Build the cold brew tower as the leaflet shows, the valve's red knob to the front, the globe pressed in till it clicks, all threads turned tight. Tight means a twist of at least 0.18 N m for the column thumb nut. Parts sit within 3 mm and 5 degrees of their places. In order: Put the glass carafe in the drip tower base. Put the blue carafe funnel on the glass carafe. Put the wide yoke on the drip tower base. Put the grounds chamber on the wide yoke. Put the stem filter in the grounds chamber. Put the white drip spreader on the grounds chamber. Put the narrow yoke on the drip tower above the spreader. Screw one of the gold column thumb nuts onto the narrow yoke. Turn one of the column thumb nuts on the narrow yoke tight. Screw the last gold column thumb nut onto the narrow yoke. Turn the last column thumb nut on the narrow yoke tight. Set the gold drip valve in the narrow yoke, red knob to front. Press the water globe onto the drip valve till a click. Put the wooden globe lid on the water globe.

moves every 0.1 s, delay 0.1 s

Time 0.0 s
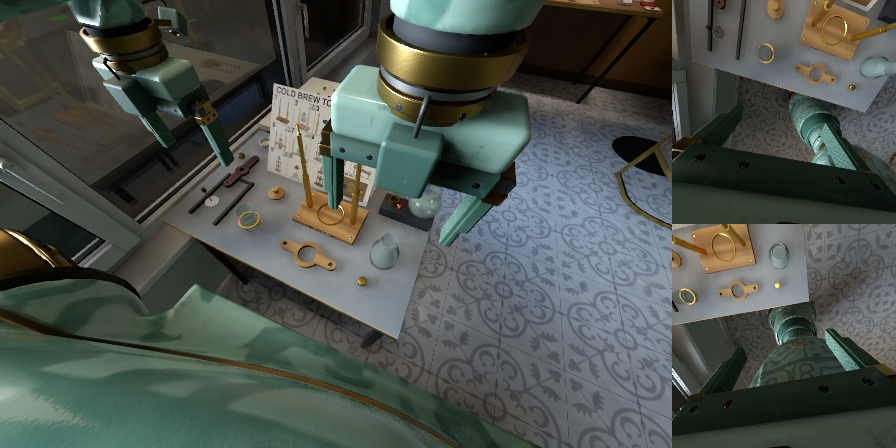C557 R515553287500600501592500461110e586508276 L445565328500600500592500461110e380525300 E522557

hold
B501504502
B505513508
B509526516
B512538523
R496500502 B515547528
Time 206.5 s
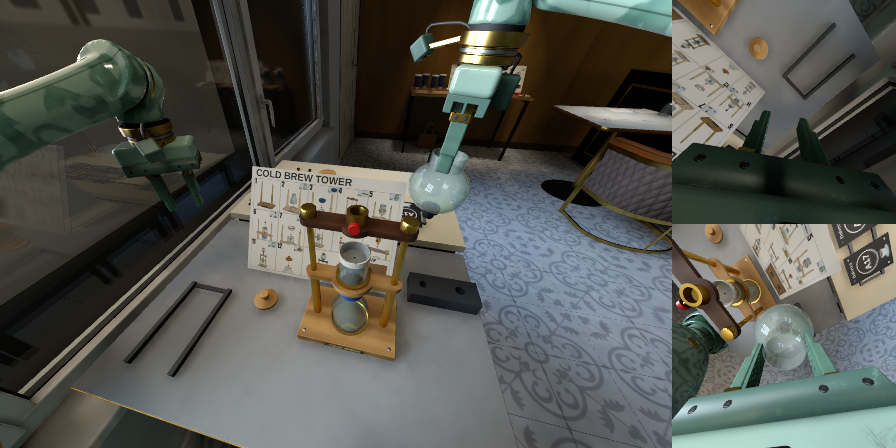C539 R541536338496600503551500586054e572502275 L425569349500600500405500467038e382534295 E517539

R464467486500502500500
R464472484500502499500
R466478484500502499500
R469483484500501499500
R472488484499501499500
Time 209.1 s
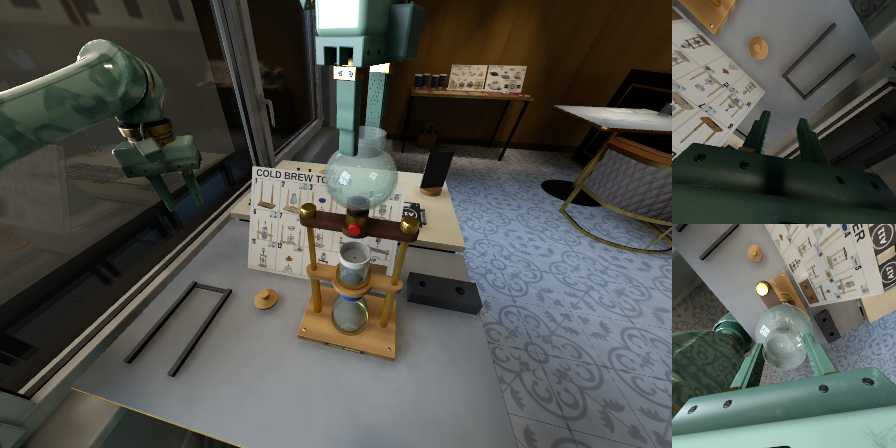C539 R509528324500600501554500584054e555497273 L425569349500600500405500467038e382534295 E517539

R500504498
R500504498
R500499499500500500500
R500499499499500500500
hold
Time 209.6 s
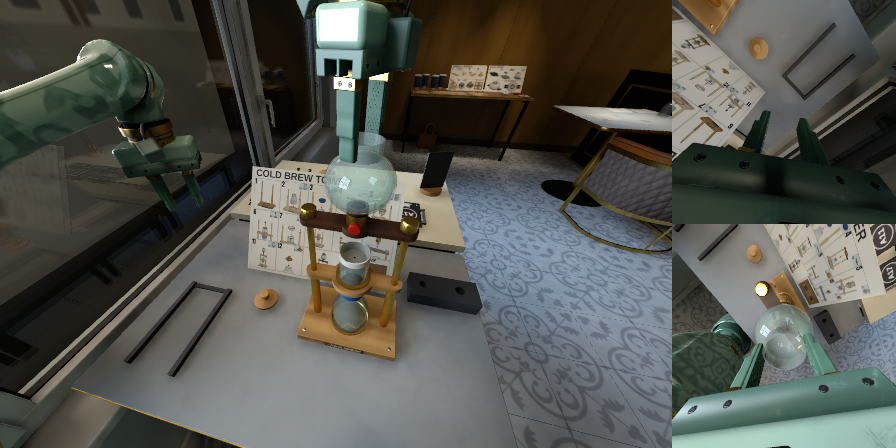C539 R509529324500600501554499584054e556497273 L425569349500600500405500467038e382534295 E517539

hold
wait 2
R500501499499500500500
R500504498
R500506498
R500507499
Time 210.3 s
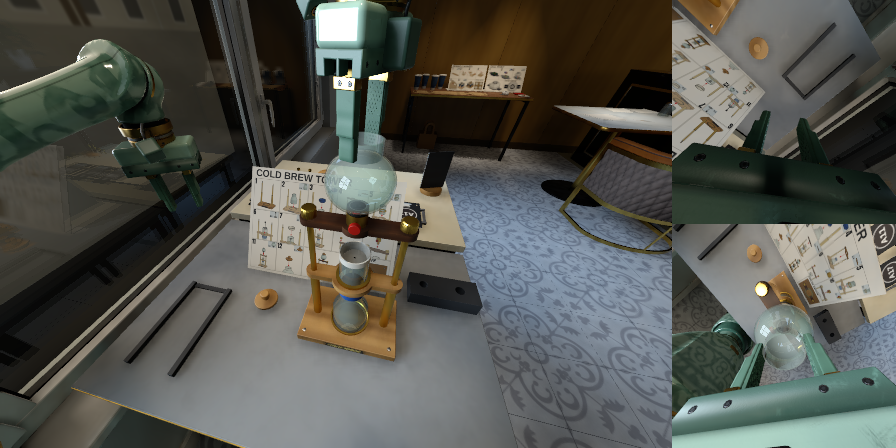C539 R509529324500600502554499584054e557497273 L426569349500600500405500467038e382534296 E517539

R500509500
R500510500
hold
R500510499
hold
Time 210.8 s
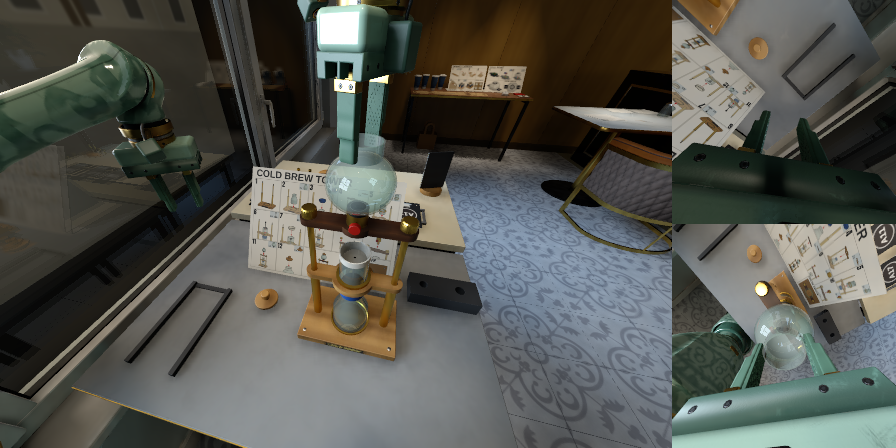C539 R509529324500600501554499584054e557498274 L426569349500600500405500467038e382534296 E517539

hold
hold
R500505500
R500501500
R500500499
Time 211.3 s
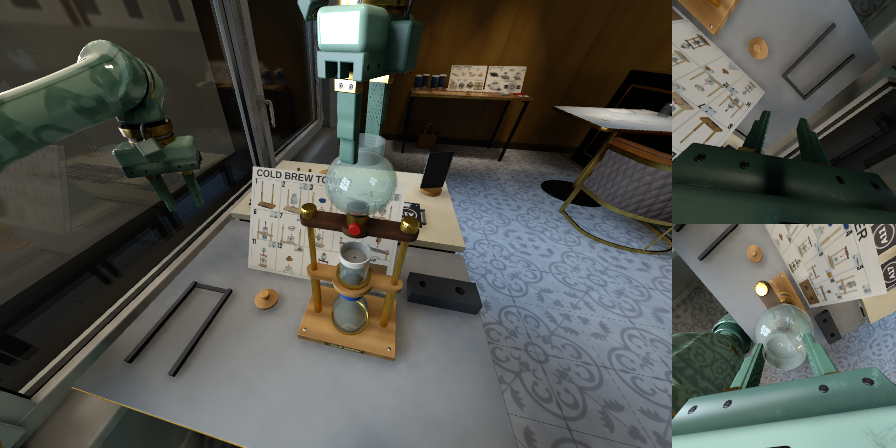C539 R509529323500600501554500584054e556497273 L426569349500600500405500467038e382534296 E517539

R500500499500500500515
hold
hold
hold
hold
hold
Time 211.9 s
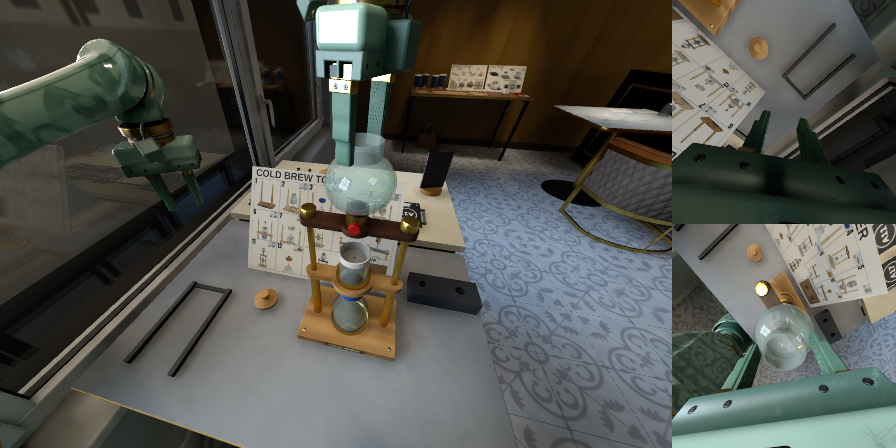C539 R509529323500600501554500584069e556497273 L425569349500600500405500467038e382534295 E517539

R500489499 L506508497499498500500
R501479499 L512517494498495499504
R507476499 L517524492497493499500
R515479499 L519527492497492498500
R527484499 L523532491496490498500
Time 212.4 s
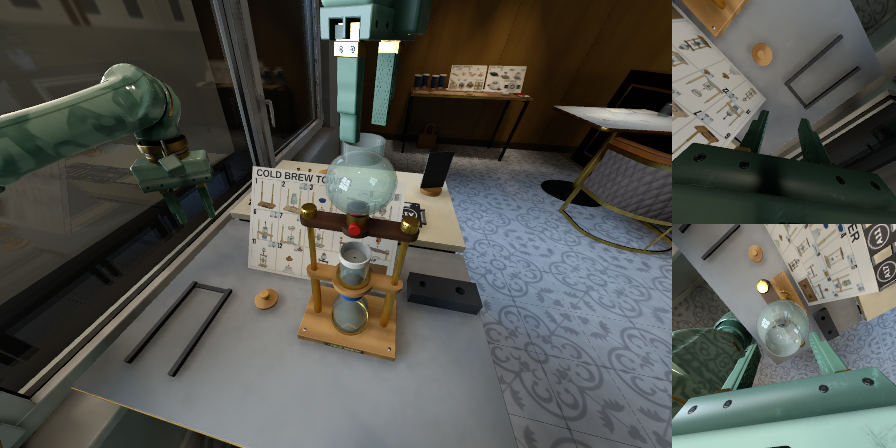C539 R512521323500600500554500584069e553494270 L432578347502600496409500459042e383536297 E517539

R536489498 L525537490495487497504
R545493497 L527541490494485496500
R550495496 L527543489494483495500
R553497496 L527541489494484495500
R554497497 L526538490495485495500
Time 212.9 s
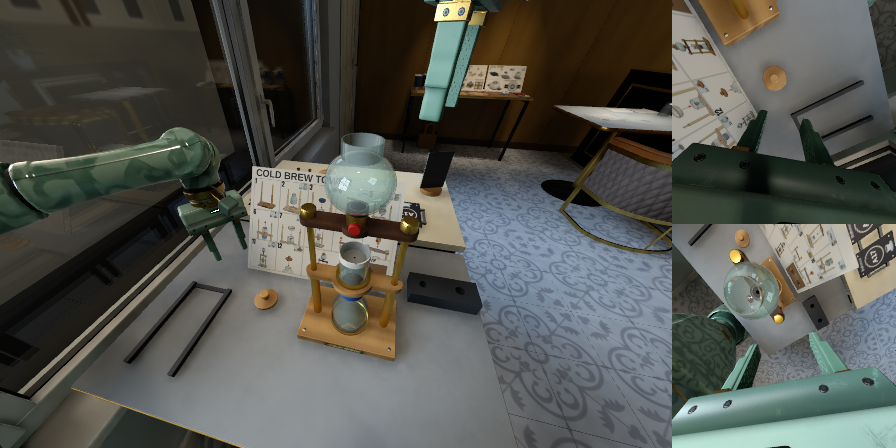C539 R536517322499600501554500584069e572490265 L446600341511599487423499436046e386543301 E517539

R554497497 L524534491496487495500
R554497497 L521530491497490496500
R554497497 L515526493498493497500e504507504
R554498497499500500500 L511524495499495498500e503504503
R551499497 L507521497500497499500e504506503
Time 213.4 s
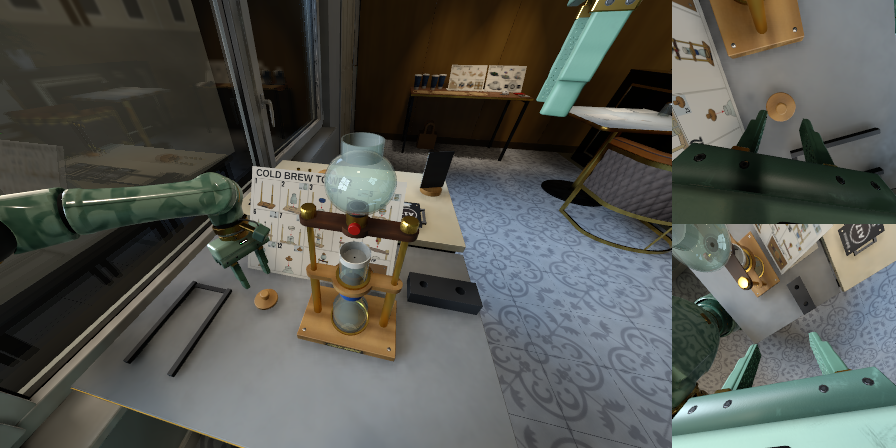C539 R565515321499600501554500584069e587490258 L456616337519597483436500424046e389548304 E517539

R548500497 L503517498500498499500
R542501497 L501509499
R536503498 L500503500
R531504498
R528504498500500499500
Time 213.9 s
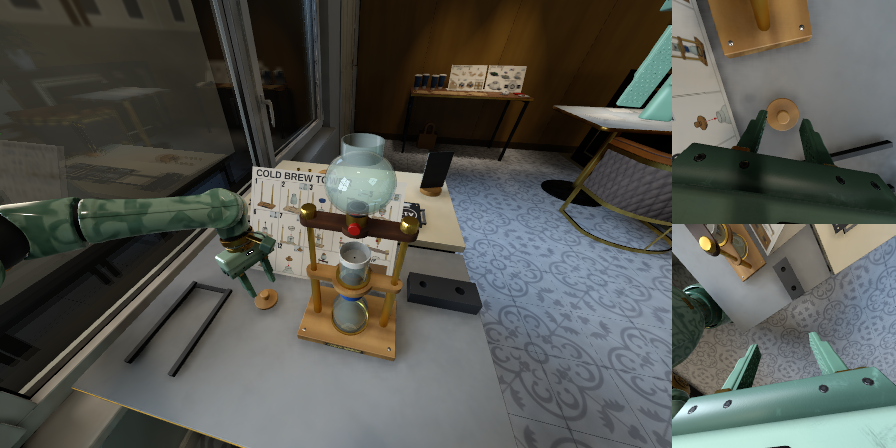C539 R587517320499600500554500584069e595492254 L457621337520597484437500422046e389550304 E517539

R523504498
R517503498499500499500
R510501499
hold
hold
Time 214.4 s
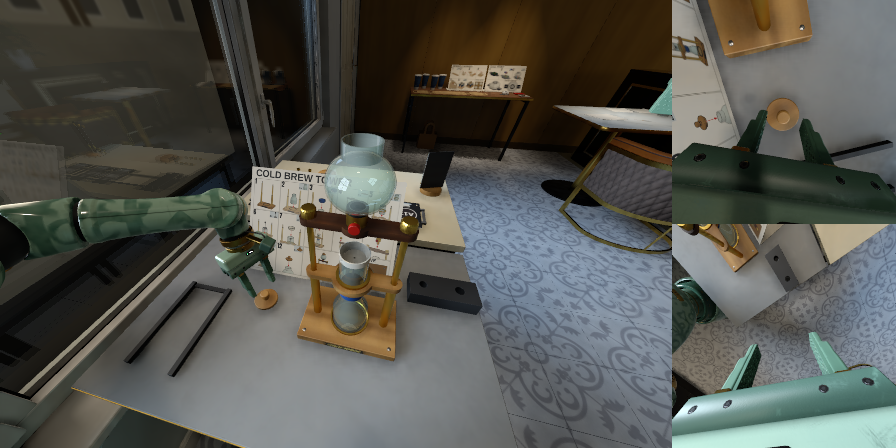C539 R595518320500600499554501584069e597492254 L457621337520597484437500422046e389550304 E517539

hold
R500500499 L500506498
L501513498
L501515498
L500514499
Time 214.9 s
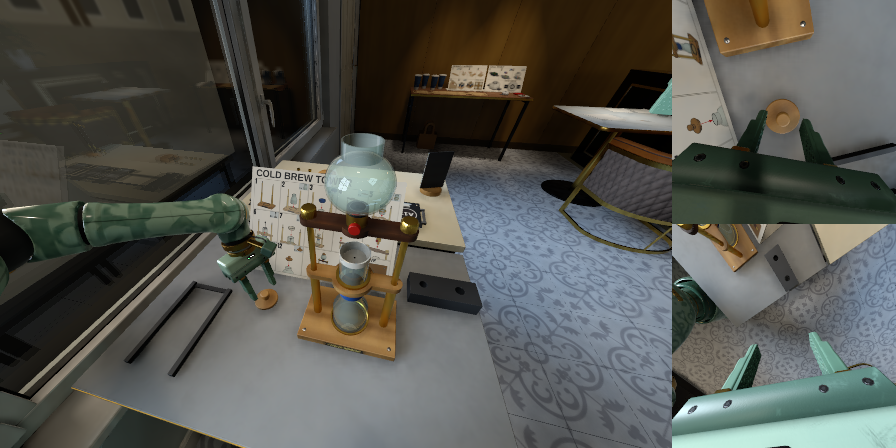C539 R595518319500600499554500584069e597492254 L457626336520597483437500422046e390552305 E517539

L500512499
L500510499
L500506500
hold
hold
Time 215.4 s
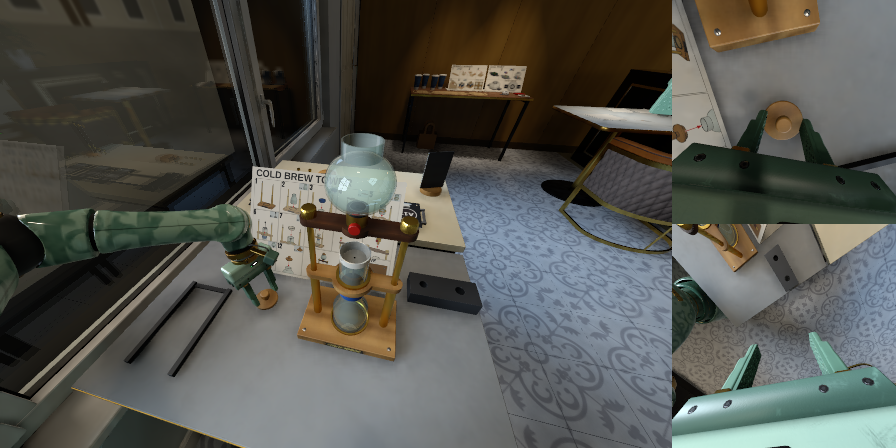C539 R595518319500600499554500584069e597492254 L457630336520597484437500422046e391554305 E517539

L500499499500500500460
L500499499500500500460
L500499499500500500468
hold
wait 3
Le498512496
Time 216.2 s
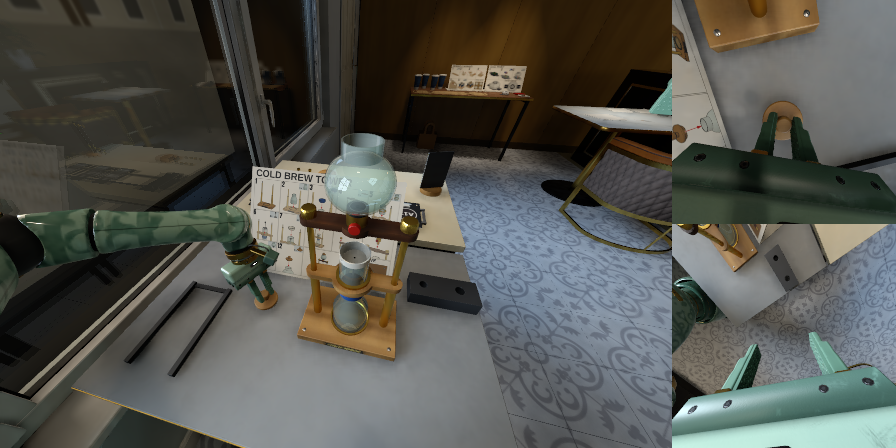C539 R595518319500600499554500584069e597492254 L457630336520597484437500422020e391554305 E517539

Le498521494
Le498521493
L500500500e499521493
Le500520493
Le501520493
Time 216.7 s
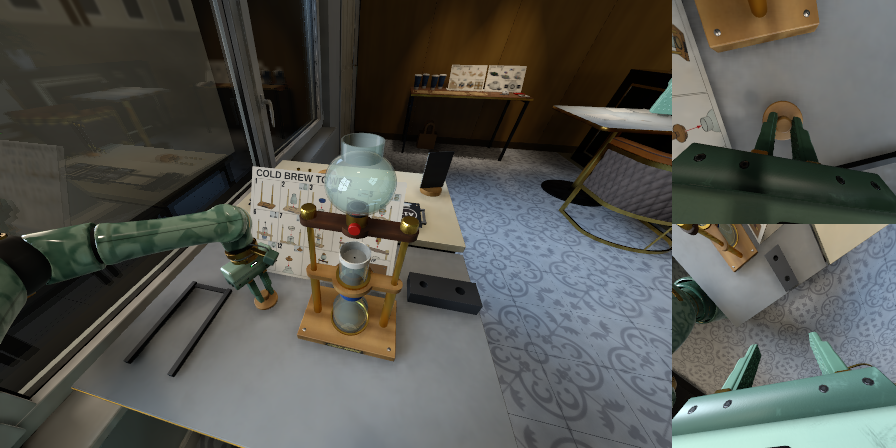C539 R595518319500600499554500584069e597492254 L457630336520597484437500422020e390564301 E517539

Le502521493
Le503523493
L500500499e505524492
L501500499500501500500e507525492
Le508526492
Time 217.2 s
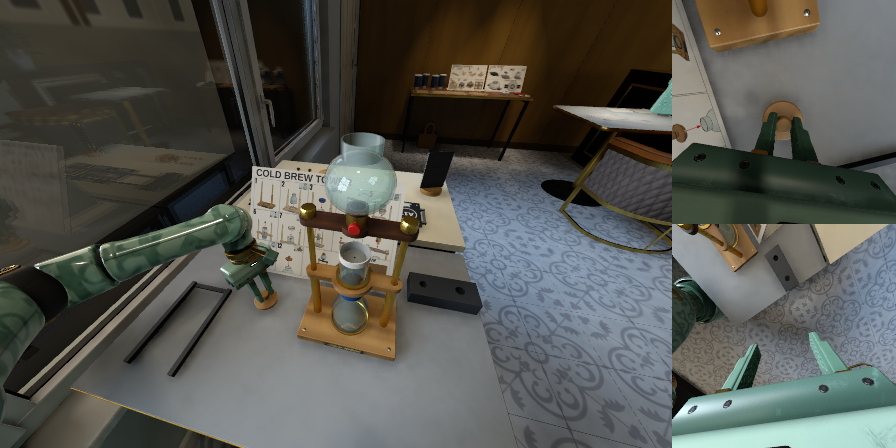C539 R595518319500600499554500584069e597492253 L457630336520597484437500422020e392577297 E517539

L500500499e510526491
L500500499e512527491
L500498499e513523492
L501489499500500500500e507509499
L503479501
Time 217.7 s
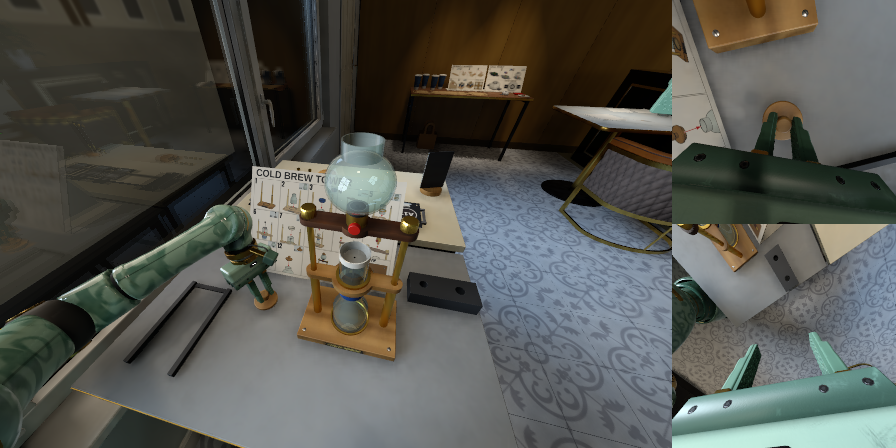C539 R594518319500600499554500584069e597492254 L457629336520597484437500423020e397588294 E517539

L505472503499499500500
L509468505499498499500
L512464507499498499500
L515460508499498498500
L518456510499498498500
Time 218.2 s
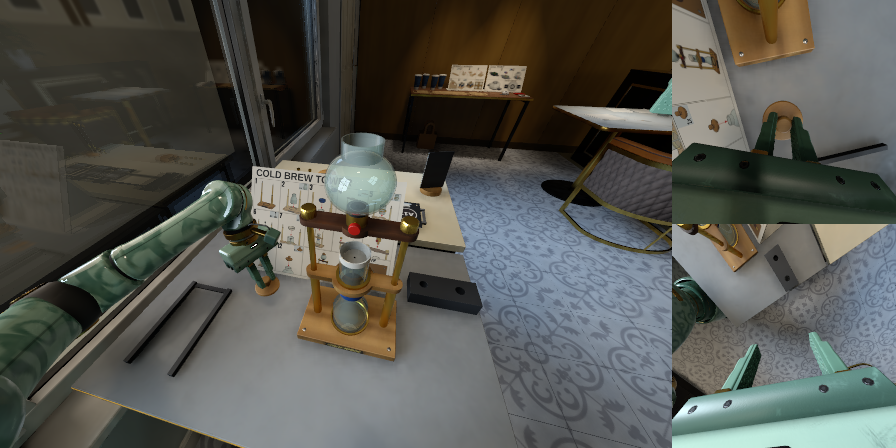C539 R594518319500600499554500584069e597492254 L461613339522596483439500421020e398578302 E517539

L520453511499497498500
L522452512499495498500e518475523
L522452511499494498500e519474522
L522452510499492499500e518471520
L522452509499491499500
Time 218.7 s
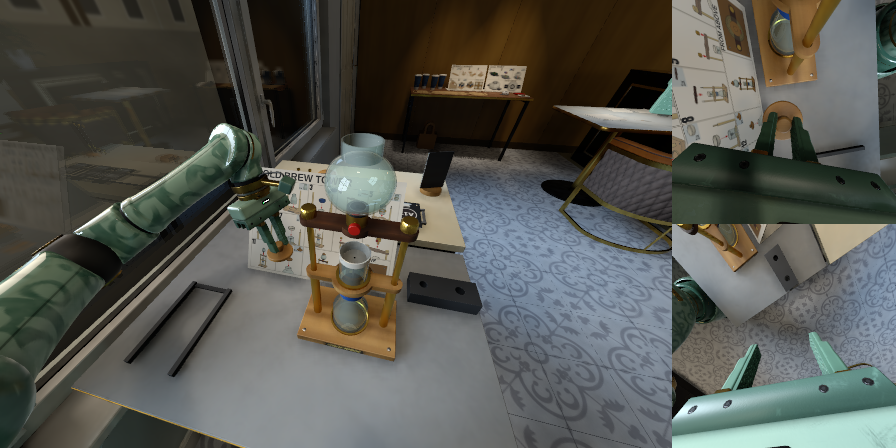C539 R594518319500600499554500584069e597492254 L473588345526595483446500416020e407563314 E517539

L522452508500489499500
L522452507500488499500
L522451507500486499500
L522451507500485499500
L523452506500485499500
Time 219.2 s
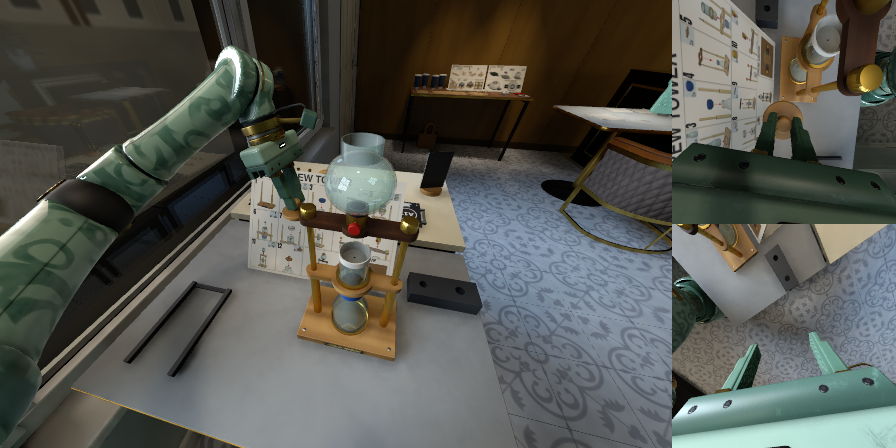C539 R594518319500600499554500584069e597492253 L484562349530595488466499406020e417543321 E517539

L523452505500484499500e523466505
L522452504501483500500e523465502
L521452503501482500500e523462499
L521453501501482500500e523462496
L520456497501482500500
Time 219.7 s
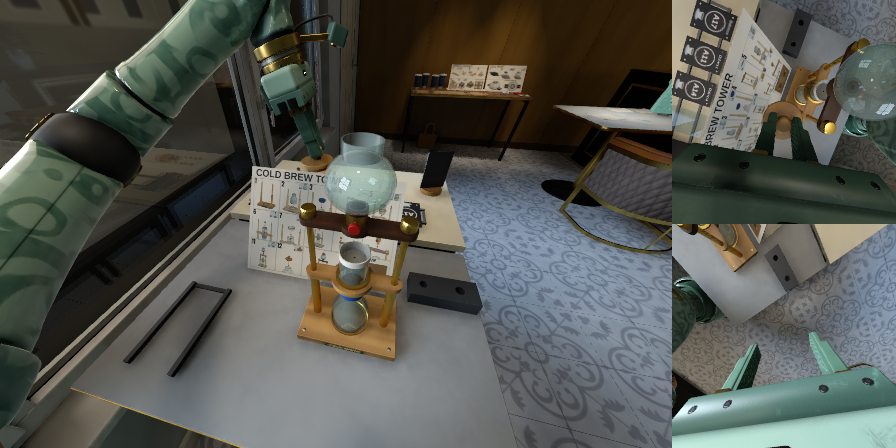C539 R595518319500600499554500584069e597492253 L496537352532595498497499400020e429523321 E517539

L519459493500481501500
L518462490500481501500
L516466484500482501500
L514472477500483501500
L511480470500484501500
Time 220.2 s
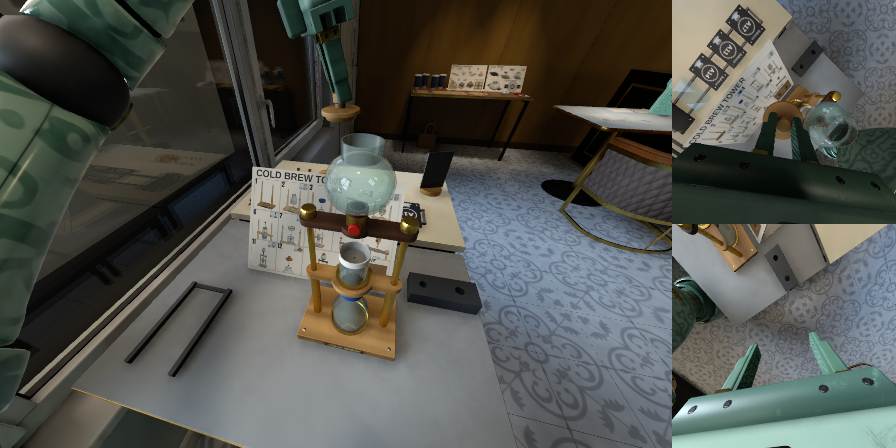C539 R595518320500600499554500584069e597493254 L506517347529595509531499405020e438505315 E517539

L508488466500485502500
L505494466499487502500
L504498470498489501500
L503502474498491501500e498496496
L503507477499493501500e500502501
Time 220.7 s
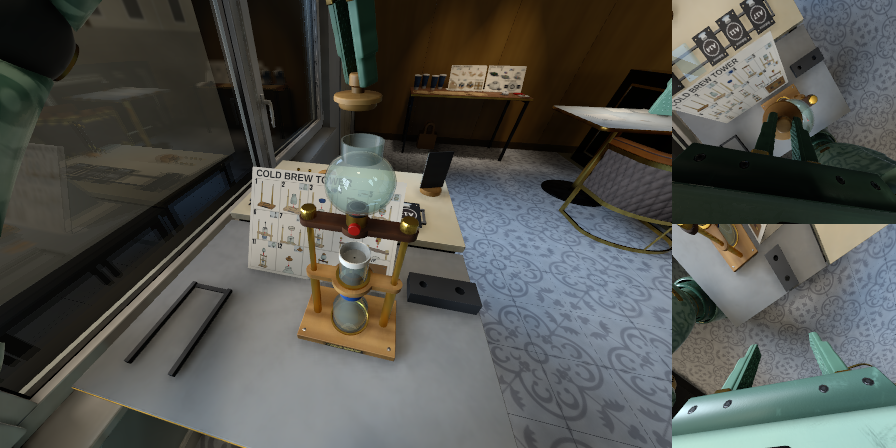C539 R595518320500600499554500584069e597493254 L510513330523596514554500416020e436497309 E517539

L502511483499495501500
L501511489499497501500
L500506494
L500502498
hold
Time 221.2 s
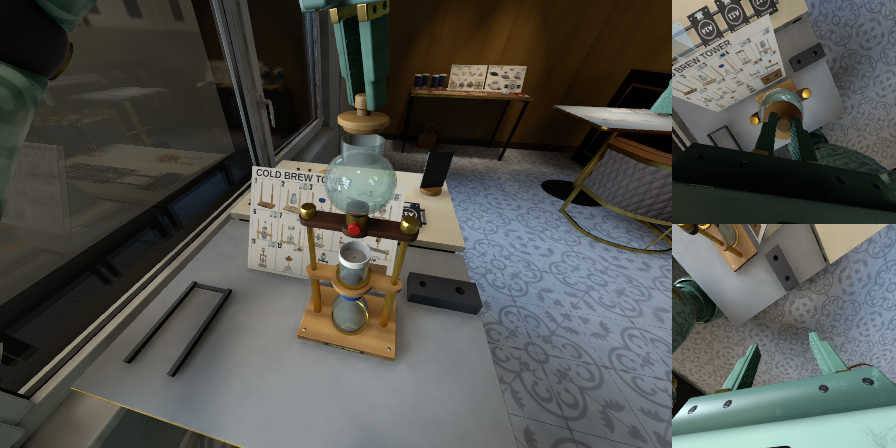C539 R594518319500600499554500584069e597492254 L511517324520597515559500420020e436498310 E517539

hold
hold
L500501499
L500503499
L500504500
L500504500
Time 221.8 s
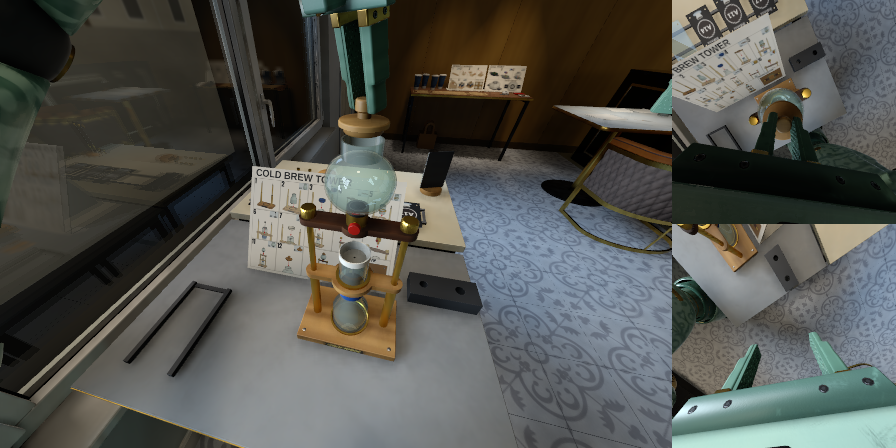C539 R594518319500600499554500584069e597492253 L511518324521597515559500419020e435499310 E517539

L500505499
L500505499
L500505499
L500504499
L499504500
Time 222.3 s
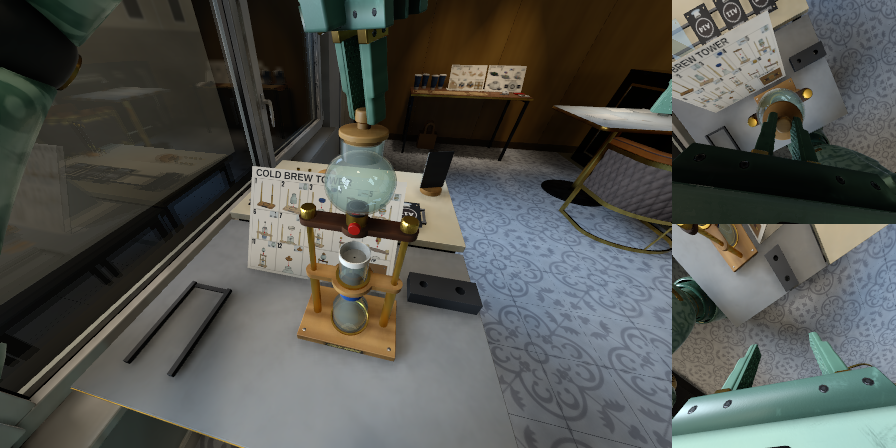C539 R594518319500600499554500584069e597492253 L511521324521597515559500419020e435500311 E517539

L499504500
hold
L500499499
hold
hold
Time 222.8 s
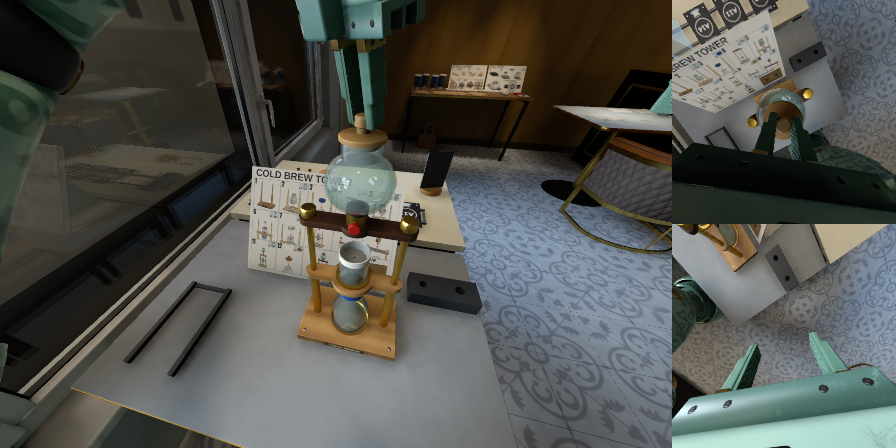C539 R594518319500600499554500584069e597492253 L511522324521597515559500419020e435500311 E517539

hold
hold
hold
L500500499500500500516
hold
hold
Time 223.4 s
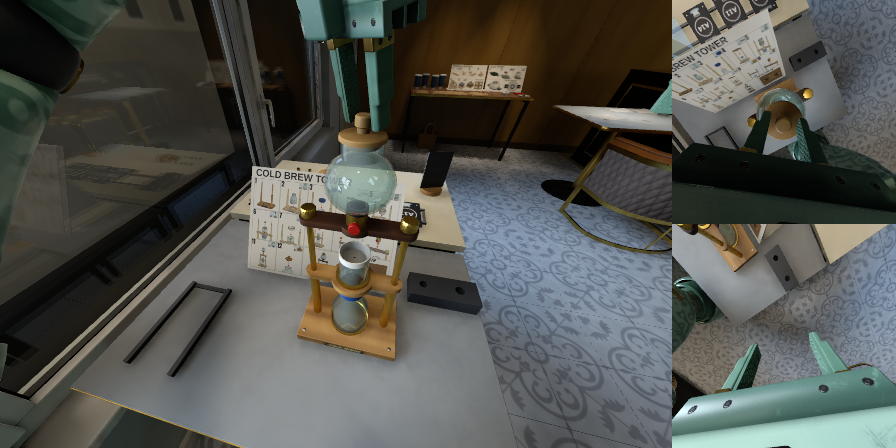C539 R594518319500600499554500584069e597492254 L511522324521597515559500419036e435500311 E517539

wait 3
L499491499502499498524
L498483499504499495534
L493479500505500494500
L487481503505500494514
L475487508504500494500
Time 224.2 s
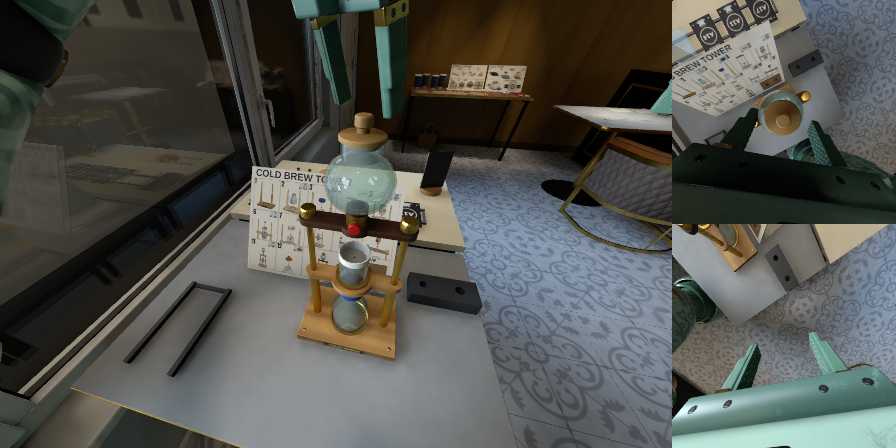C539 R594518319500600499554500584069e597492254 L509515324527594520560500420083e430499310 E517539

L464493513503500495516
L457496517503500495500
L456497517504500495510
L456497517504500496500
L457496517503500496500e467520494
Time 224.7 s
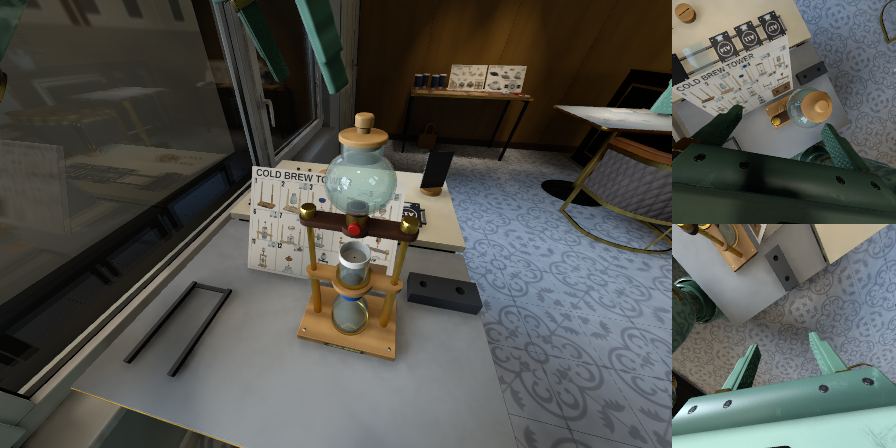C539 R594518319500600499554500584069e597492253 L489512332536589527560500420110e410507308 E517539

L460496515503500496500e473519495
L465498513503500497500
L474498509502500498500
L483498506501500499500
L492499503
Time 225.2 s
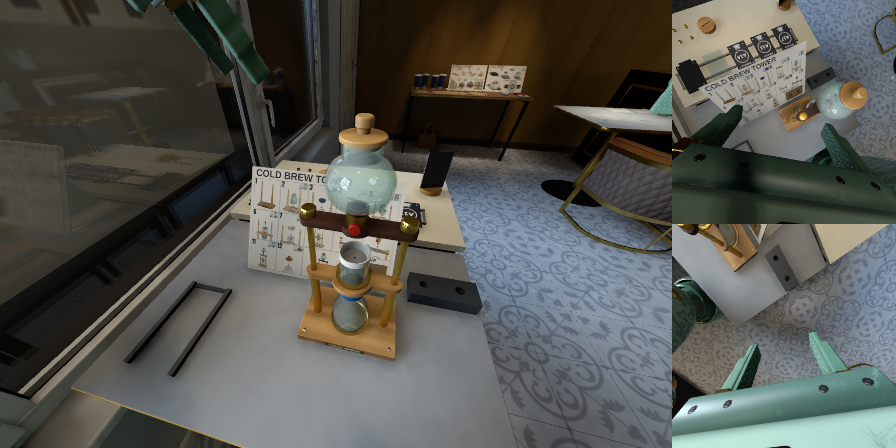C539 R595518319500600499554500584069e597492254 L471511339542585531559500420110e399515305 E517539

hold
hold
L500499499
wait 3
L501499499
hold
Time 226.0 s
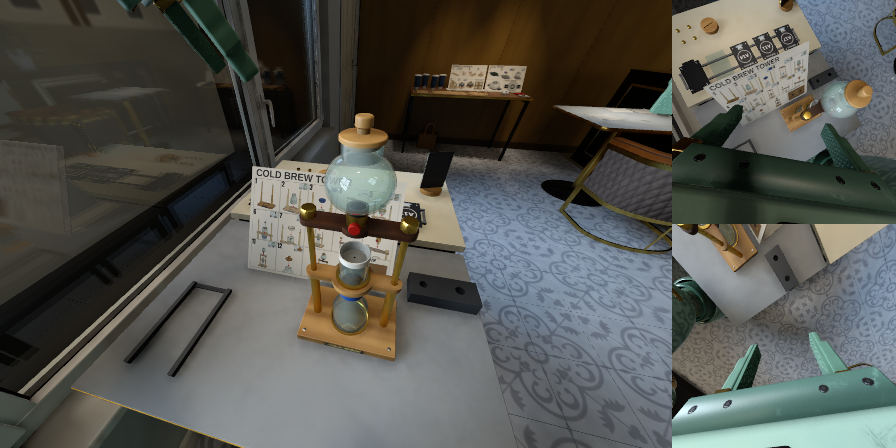C539 R595518319500600499554500584069e597492254 L470511340542585531559500420110e399515305 E517539

hold
hold
hold
hold
hold
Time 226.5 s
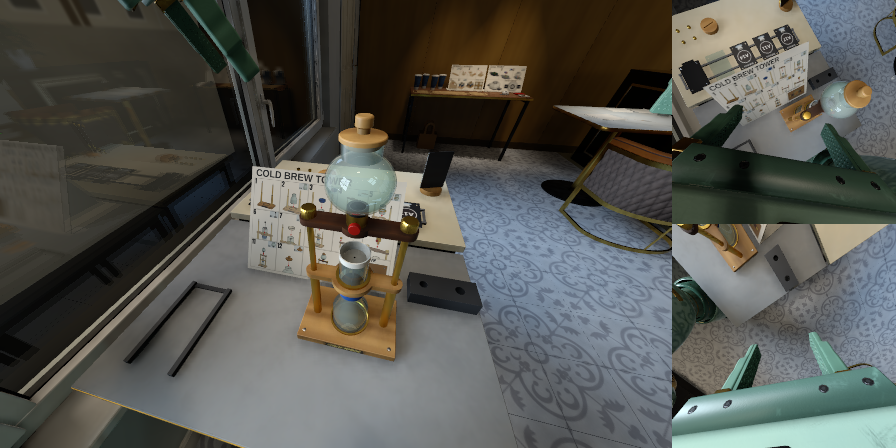C539 R594518319500600499554500584069e597492254 L470511340542585531559500420110e399515305 E517539

hold
hold
hold
hold
hold
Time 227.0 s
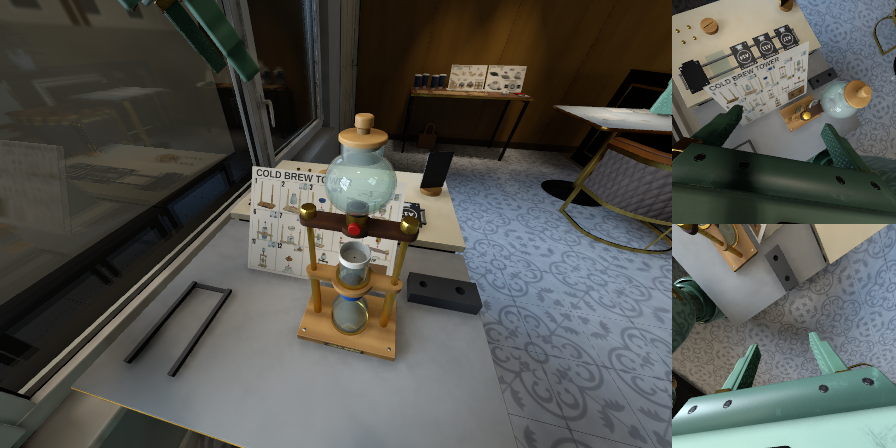C539 R594518319500600499554500584069e597492254 L470511340542585531559500420110e399515305 E517539

done
